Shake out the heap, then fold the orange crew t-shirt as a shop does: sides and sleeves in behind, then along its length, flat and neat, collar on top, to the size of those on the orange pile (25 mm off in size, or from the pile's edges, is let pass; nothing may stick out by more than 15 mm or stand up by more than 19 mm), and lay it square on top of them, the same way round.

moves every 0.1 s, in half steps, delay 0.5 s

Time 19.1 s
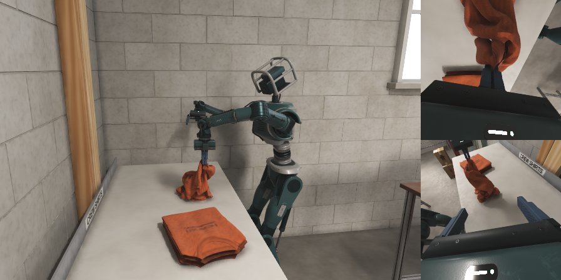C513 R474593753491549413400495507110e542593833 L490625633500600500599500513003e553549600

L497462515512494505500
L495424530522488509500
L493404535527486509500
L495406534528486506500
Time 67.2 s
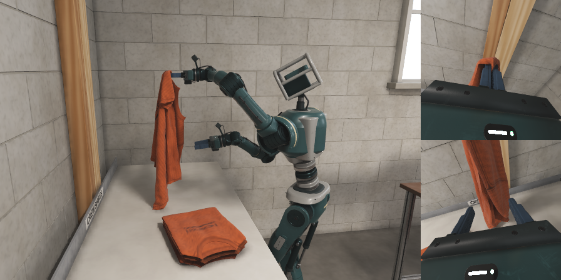C513 R477599635402517495495500600076e582624681 L441509632401503490490500599003e518516567

R437496505e462440504
R441496503e466446495
R462498501
R487500500
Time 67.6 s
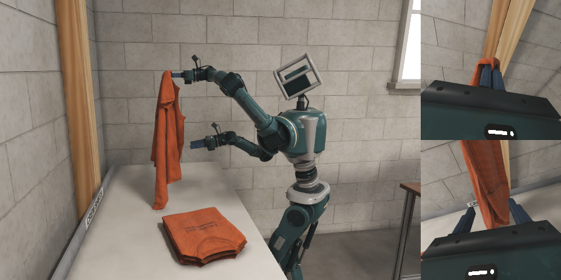C513 R470598635402517495495500600070e579622680 L441509632401503490490500599003e518516567

hold
hold
hold
hold
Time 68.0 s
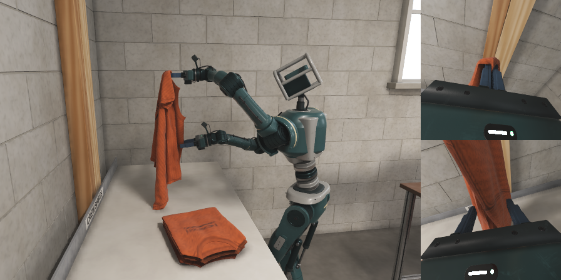C513 R457597636402517495495500600066e571610680 L441510632401503490490500599003e518516567

hold
R500500500500500500460
R500500500500500500460
R500500500500500500460
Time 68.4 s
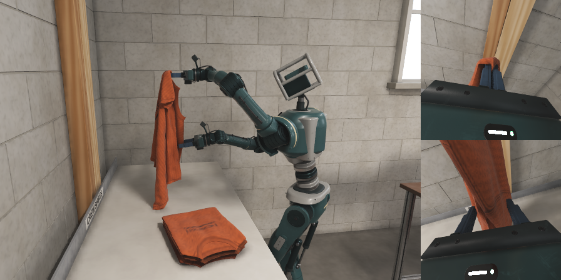C513 R456597635402517495495500600066e570609679 L441509632401503490490500599003e518516567

R500500500500500500460
R500500500500500500460
R500500500500500500463
hold
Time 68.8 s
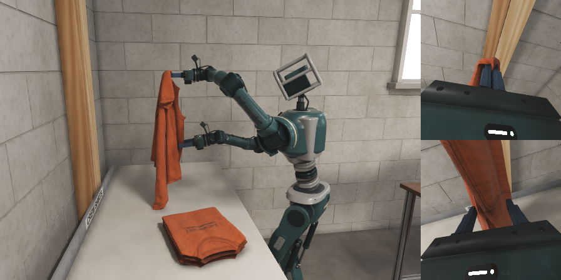C513 R456597636402517495495500600060e570609679 L441509632401503490490500599003e518516567

hold
hold
hold
hold
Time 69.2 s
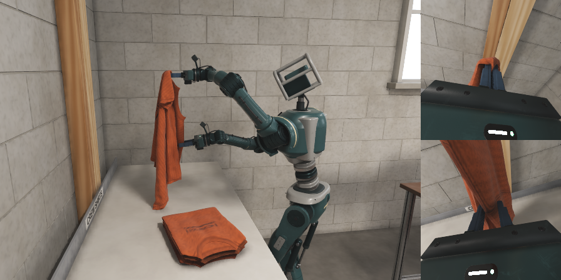C513 R456598636402517495495500600024e570609679 L441509632401503490490500599003e518516567

hold
hold
hold
hold
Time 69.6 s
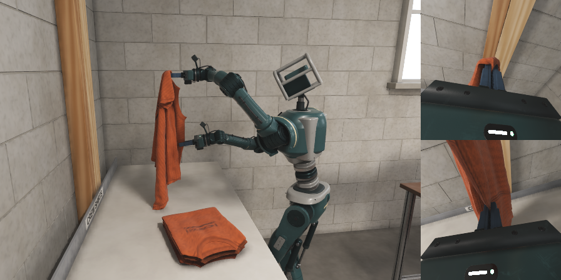C513 R456598636402517495495500600003e570609679 L441509632401503490490500599003e518516567

hold
hold
hold
hold
hold
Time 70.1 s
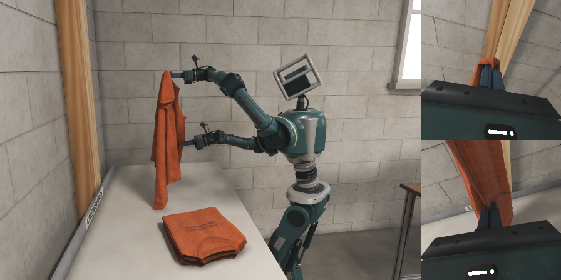C513 R456598635402517495495500600003e570609679 L441509632401503490490500599003e518516567

hold
R529472503501496493500 L494502501500502496500
R555448506502492486500 L487504500500504491500e488512495
R567436508503490483500 L484504499501506488500e483516493
R568438506503490483500 L484504499501506488500e483516493
R568438506503490483500 L483506497501506488500e487514496
R568438506503490483500 L486506498501506488500e487514497
R569436507503490483500 L486504498501506488500e487514500
R569436507502490481500 L484504499501506488500e487512500
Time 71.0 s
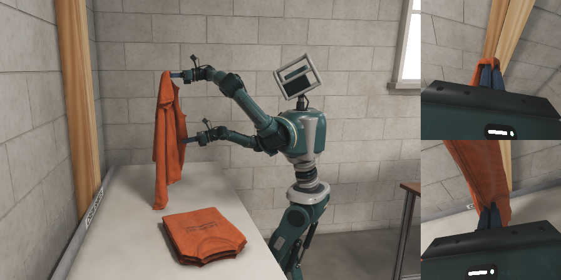C513 R462592636403522493492500600003e570607684 L440510632401506491491500600003e517517566

R569438507502490481500 L484506499500506487500e490508503
R566438507503490483500 L484506499501506488500
R554434504503492485500 L486506498501504488500
R540430500503492485500 L488506499499502489500
